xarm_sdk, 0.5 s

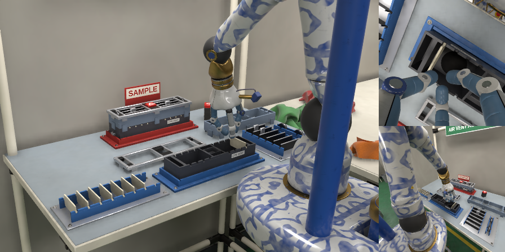R 360 12 99, 0 -26 -97, 2 97 -26, 14, tips 0 -15 147, 13 8 147, -13 8 147. Base. Camera -478 807 563, 74 -57 -37, -60 -80 2
arm.set_servo_cartesian([359.6, 11.9, 99.1, -165.1, 0.4, 179.2])
arm.set_gripper_position(84)
arm.move_thumb(0.0, -15.0, 146.8)
arm.move_index(13.3, 7.7, 146.6)
arm.move_middle(-12.6, 7.6, 147.0)
base.move(0.0, 0.0, 0.0)

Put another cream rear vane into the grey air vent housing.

arm.set_servo_cartesian([358.9, 135.9, 104.3, -170.9, 0.2, 179.1])
arm.set_gripper_position(85)
arm.move_thumb(0.0, -15.2, 147.2)
arm.move_index(13.5, 7.7, 146.6)
arm.move_middle(-12.7, 7.7, 147.0)
base.move(0.1, 0.1, 0.0)
